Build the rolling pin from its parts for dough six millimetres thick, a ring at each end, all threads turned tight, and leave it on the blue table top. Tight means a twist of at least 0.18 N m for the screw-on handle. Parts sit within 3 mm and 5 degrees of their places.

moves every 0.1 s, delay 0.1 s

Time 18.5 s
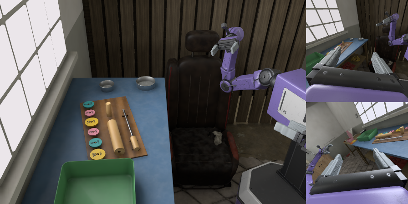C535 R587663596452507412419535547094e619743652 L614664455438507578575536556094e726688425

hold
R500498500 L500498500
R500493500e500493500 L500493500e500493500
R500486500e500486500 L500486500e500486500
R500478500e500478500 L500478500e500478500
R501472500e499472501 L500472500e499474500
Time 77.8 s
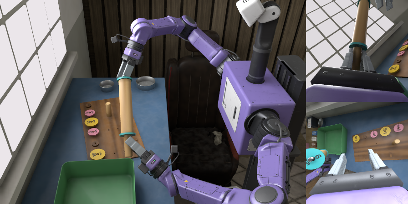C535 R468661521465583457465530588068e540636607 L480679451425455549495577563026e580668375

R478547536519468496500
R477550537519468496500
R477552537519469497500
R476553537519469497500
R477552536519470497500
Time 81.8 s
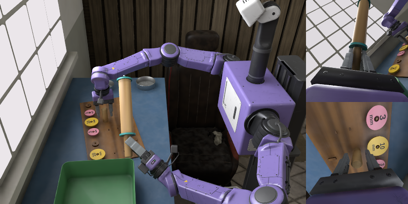C535 R444723542500600500403500475050e520658576 L480679451425455549495577563026e580668375

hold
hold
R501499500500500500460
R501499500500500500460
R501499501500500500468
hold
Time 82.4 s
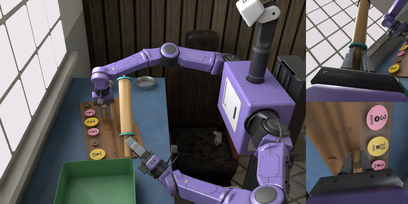C535 R444723542500600500403500475026e520658576 L480679451425455549495577563026e580668375

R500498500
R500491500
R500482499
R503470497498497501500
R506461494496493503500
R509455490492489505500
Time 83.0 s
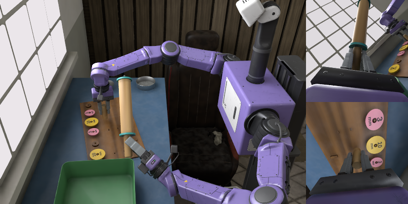C535 R444716542499600499404499473026e521655576 L480679451425455549495577563026e580668375

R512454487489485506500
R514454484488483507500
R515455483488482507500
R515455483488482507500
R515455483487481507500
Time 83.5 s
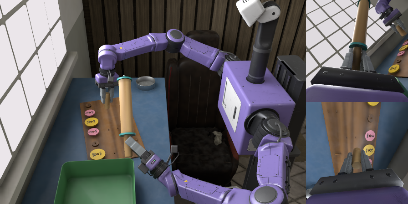C535 R450696535491598482413484453026e526646587 L480679451425455549495577563026e580668375

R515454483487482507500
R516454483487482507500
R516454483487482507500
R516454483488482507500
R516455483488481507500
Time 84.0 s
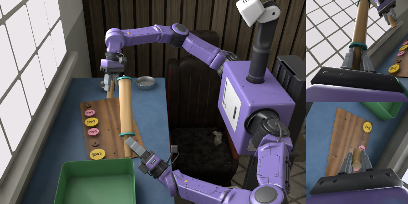C535 R456676528489591461432464436026e531641595 L480679451425455549495577563026e580668375

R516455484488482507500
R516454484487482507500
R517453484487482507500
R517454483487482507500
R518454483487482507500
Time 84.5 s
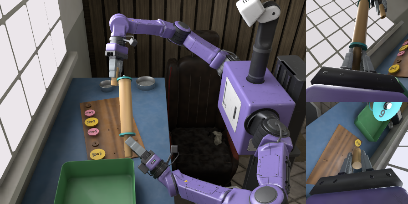C535 R464656521493581442457445429026e533639597 L480679451425455549495577563026e580668375

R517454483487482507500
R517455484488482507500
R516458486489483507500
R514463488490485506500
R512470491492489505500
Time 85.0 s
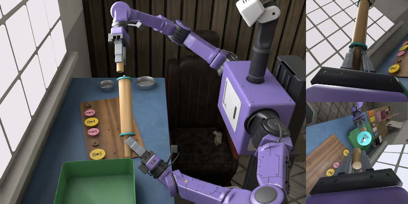C535 R471636514503569427483429432026e533637594 L480679451425455549495577563026e580668375

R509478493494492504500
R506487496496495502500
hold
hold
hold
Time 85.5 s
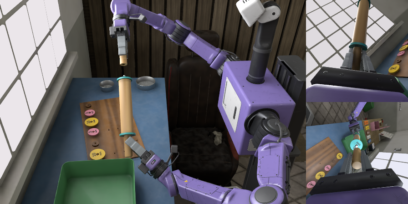C535 R474629511508563423493423436026e532635591 L480679451425455549495577563026e580668375

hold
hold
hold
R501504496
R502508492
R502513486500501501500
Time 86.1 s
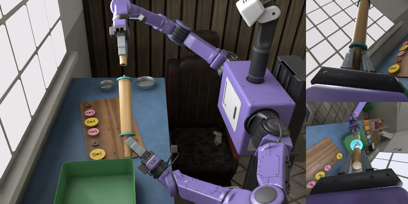C535 R474629511508563423492423436026e532636591 L480679451425455549495577563026e580668375

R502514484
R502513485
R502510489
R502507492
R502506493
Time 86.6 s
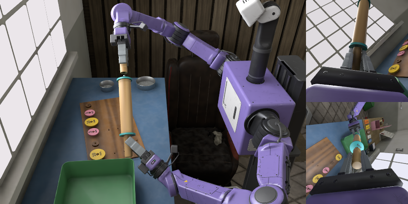C535 R474635505507563423493423436026e531638592 L480679451425455549495577563026e580668375

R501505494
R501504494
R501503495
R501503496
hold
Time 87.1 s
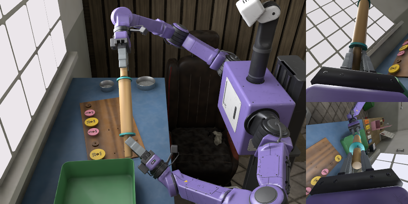C535 R475637502507563423492423436026e530639591 L480679451425455549495577563026e580668375

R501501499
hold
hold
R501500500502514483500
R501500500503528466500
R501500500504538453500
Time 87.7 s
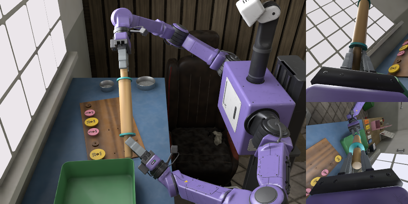C535 R475638501507563423487424436026e530639591 L480680450425455549495577563026e580668375

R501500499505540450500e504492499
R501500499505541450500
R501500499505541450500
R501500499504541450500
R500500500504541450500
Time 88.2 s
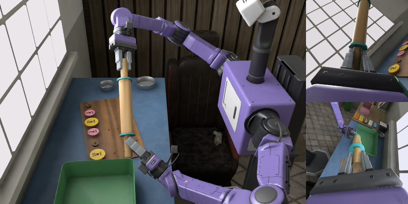C535 R475638501508564423412469465026e531636591 L480679450425455549495577563026e580668375

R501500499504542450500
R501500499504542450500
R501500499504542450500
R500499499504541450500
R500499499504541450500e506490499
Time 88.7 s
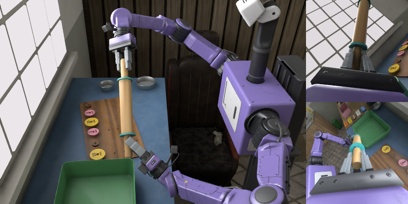C535 R475638501509563423414543526026e533634591 L480679450426455550495577563026e580668375

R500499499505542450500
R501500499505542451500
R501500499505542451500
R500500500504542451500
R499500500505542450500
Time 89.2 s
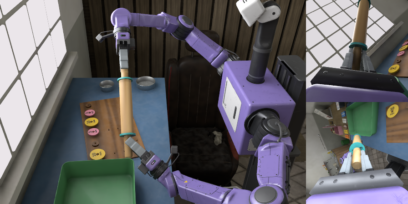C535 R475638501509563423495578563026e535629590 L480679450426455549495577563026e579668375

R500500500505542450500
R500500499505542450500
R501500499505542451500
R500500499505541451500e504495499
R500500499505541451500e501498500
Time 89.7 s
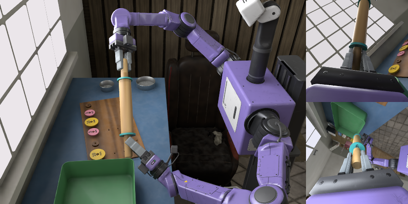C535 R475638501508562422582540541026e537626589 L480679450425455549495577564026e579668375

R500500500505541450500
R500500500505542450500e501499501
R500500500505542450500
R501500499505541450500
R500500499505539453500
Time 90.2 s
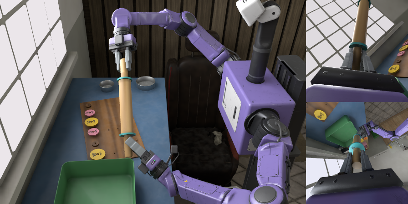C535 R475638501508563422592466482026e538625589 L480679451425455549495577564026e579668375

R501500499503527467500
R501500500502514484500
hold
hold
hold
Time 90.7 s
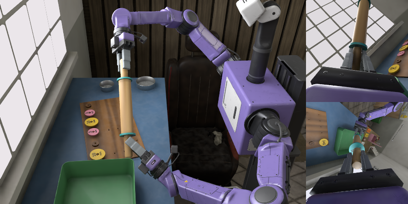C535 R475638501507563423557434451026e540622588 L480679451425455549495577564026e579668375

R500500499500500500514
hold
hold
hold
R501499501500498503500
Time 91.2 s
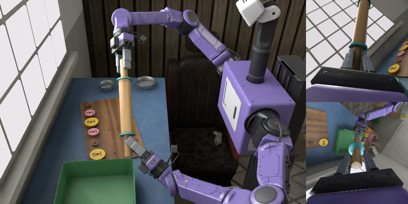C535 R475638501507563423557433451040e540623588 L480679451425456549495577563026e579668375

R501499501499486517500
R501499500497473534500
R500500500496464545500
R500500500495461549500
R500500501495460549500
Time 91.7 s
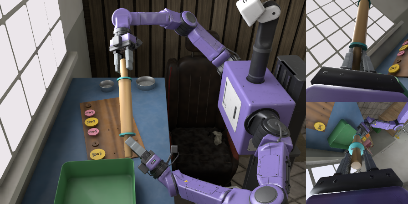C535 R475638501507563423590462477040e538624589 L480679451425456549495577563026e580668375

R501500501495459549500
R501500500496460549500
R501499500496460550500
R501499500495460550500
R501500501495460550500
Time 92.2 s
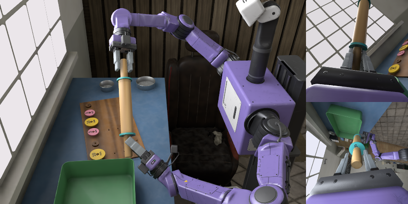C535 R475638501508563423586535537040e535629591 L480679451425456549495577563026e580668375

R501500501495460549500
R501500500496460549500
R501499500496460549500
R501500500495459550500
R501500500495459550500
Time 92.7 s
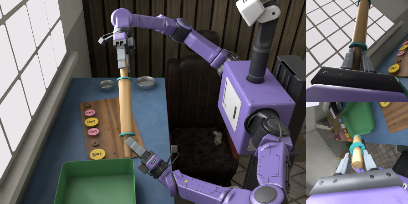C535 R475638501508563423506577564040e533633591 L480679451425456549495577563026e579668375

R500500500495460550500
R500499500495460549500
R501500500495460549500
R501500500496460549500
R501500500495460550500
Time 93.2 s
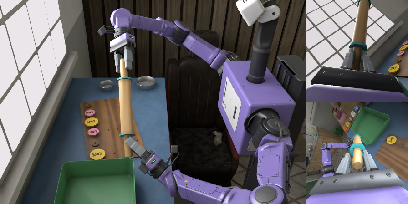C535 R475638501508563423420551533040e531636591 L480679451425456549495577563026e579668375

R500499501495459550500
R500500501495459550500
R500500501496460549500
R501500500496460549500
R501499500496460549500
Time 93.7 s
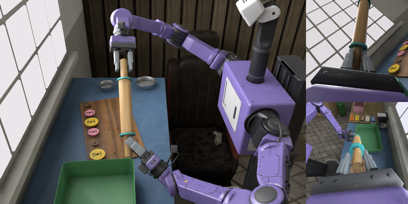C535 R475638501508563423406479473040e530639591 L480679451425456549495577563026e579668375

R501499500495459550500
R501500500495459550500
R501500500495462547500
R501500500497474532500
R500499500499487516500
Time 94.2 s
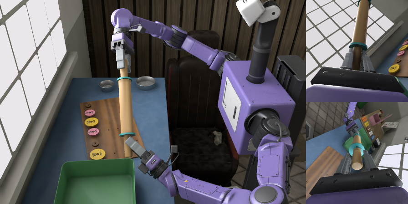C535 R475638501507563423474426438040e529641591 L480679451425456549495577563026e579668375

hold
hold
hold
R501500500500500500460
hold
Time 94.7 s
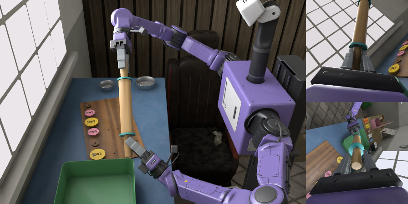C535 R475638501507564423484425436039e529642591 L480679451425456549495577563026e579668375

hold
hold
R501500500500502497500
R501500500501514482500
R501500500503528465500
R501499500504538453500
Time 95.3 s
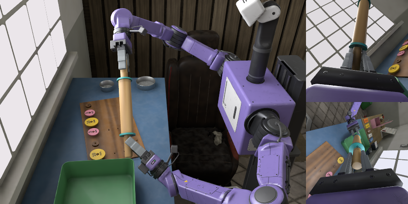C535 R475638501507563423477426437026e529642591 L480679451425455549495577563026e580668375

R501499500504541450500
R501499500504542449500
R501499500504542449500e504493501
R501499500504542449500
R501499500504542449500
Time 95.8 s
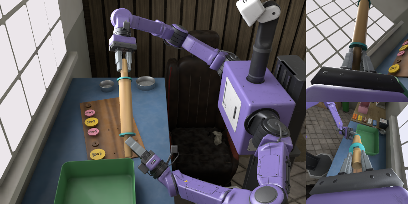C535 R475638501508564423407477471026e530639591 L480679451425455549495577563026e580668375

R501499500504542449500
R500500500504543449500
R500499500504543449500
R500499500504543449500
R500499500505542449500
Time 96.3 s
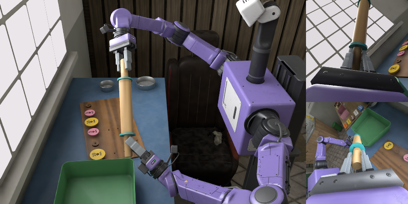C535 R475638501509563423421551534026e531637591 L480679451426455550495577563026e580668375

R500499500505542449500
R500499500505543450500
R500500500505543450500
R500500500505543449500
R500500500505543449500
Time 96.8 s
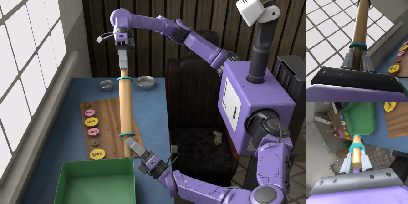C535 R475638501509563423511577563026e533634591 L480679451426455549495577563026e579668375

R500499500505543449500
R500499500505542450500e508488500
R500500500505542450500
R500500500505542449500
R501500500506543449500
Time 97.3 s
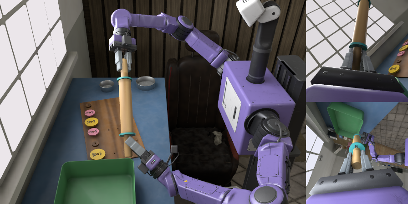C535 R475638501508562422590529533026e535630591 L480679451425455549495577563026e579668375

R500499500506543449500
R501499500506542449500
R500500500505542449500
R501500500505542449500
R501500500505540452500
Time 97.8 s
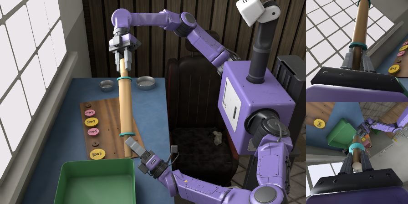C535 R475638501508563422583453470026e538625589 L480679451425455549495577564026e579668375

R501500501504528466500
R500499501502514483500
hold
hold
R501500500
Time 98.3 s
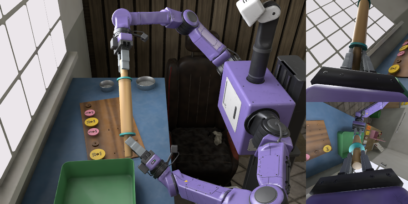C535 R475638501507563423538427444026e540623588 L480679451425455549495577563026e579668375

hold
hold
R501499500500500500514
hold
hold
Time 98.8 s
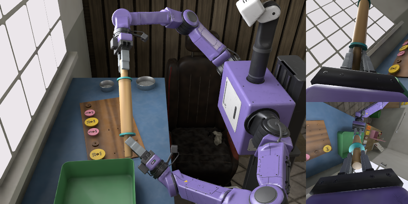C535 R475638501507563423538427444031e540623588 L480679451425455549495577563026e579668375

hold
R500500500500498503500
R500500501498486518500
R500500501497472535500
R501500501496462547500
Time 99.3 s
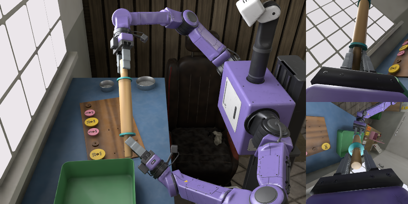C535 R475638501507563423551431449040e539623588 L480679451425455549495577563026e580668375

R501500500496459551500
R501500500495458551500
R501499500495458551500
R500499500495458551500
R501499500495458551500
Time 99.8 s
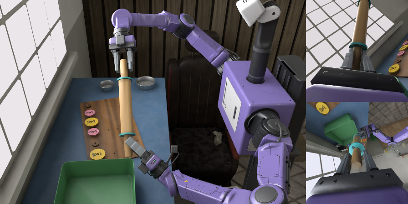C535 R475638501507563422600493504040e536628590 L480679451425456549495577563026e580668375

R501500500495458552500
R501500500495458552500
R501500500495458552500
R501499500495458551500
R501499500495459551500
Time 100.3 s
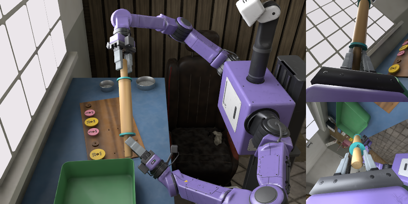C535 R475638501508562422554563556040e534632591 L480679451425456549495577563026e580668375

R501499500495459551500
R501500501495458552500
R501500501495458552500
R500500501495458552500
R500500500495458551500
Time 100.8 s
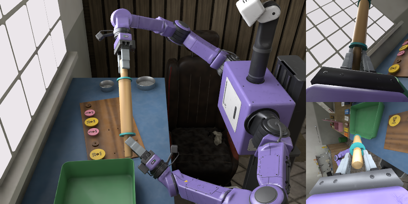C535 R475638501508563423457572554040e532636591 L480679451425456549495577563026e580668375

R501500500495458551500
R501500500495458551500
R501500500495459552500
R501499500495459552500
R501499500495458552500
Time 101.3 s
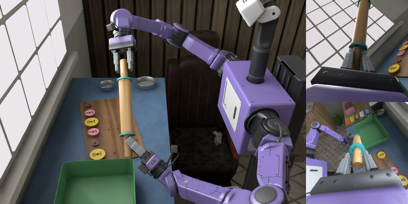C535 R475638501508563423401513500040e530639591 L480679451425456549495577563026e580668375

R500499501496458551500
R500500500496458551500
R500500500495458551500
R501500500495458551500
R501500500495460549500
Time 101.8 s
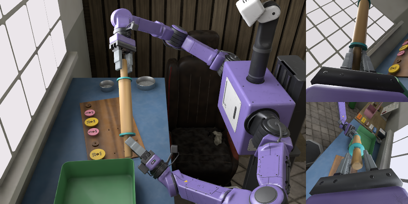C535 R475638501507563423440441446040e529641591 L480679451425456549495577563026e580668375

R501500500497472534500
hold
hold
R501499500500500501500
hold
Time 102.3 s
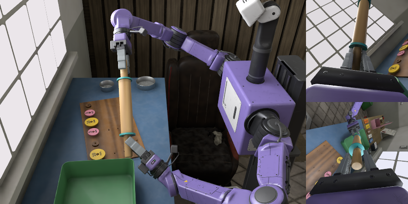C535 R475638501507563423484424436040e528642591 L480679451425456549495577563026e580668375

hold
R501500501500500500460
hold
R500500500
R500499500
hold
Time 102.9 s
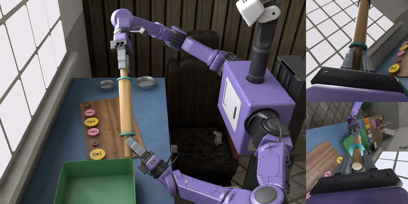C535 R475638501507563423485424436026e528642591 L480679451425456549495577563026e580668375

hold
R501500500500502497500e502496501
R501500500501514482500e502495501
R501500500503528466500
R501499500504538453500
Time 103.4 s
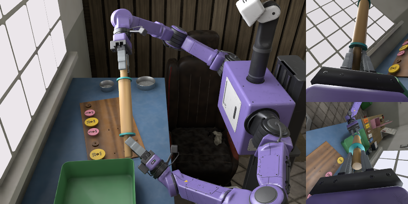C535 R475638501507563423477426437026e529641591 L480679451425456549495577563026e580668375

R501499500505541450500
R501499500505542449500
R501499500504542449500
R501500500504542449500
R500499500504542449500
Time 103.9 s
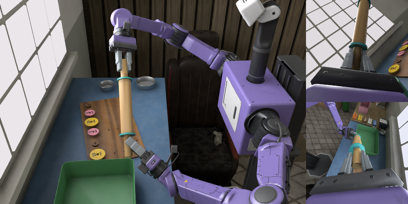C535 R475638501508564423407477471026e530639591 L480679451425455549495577563026e579668375

R500499500504542449500
R500499500504543449500
R501500500504543449500
R501499500505543449500
R500499500505543449500
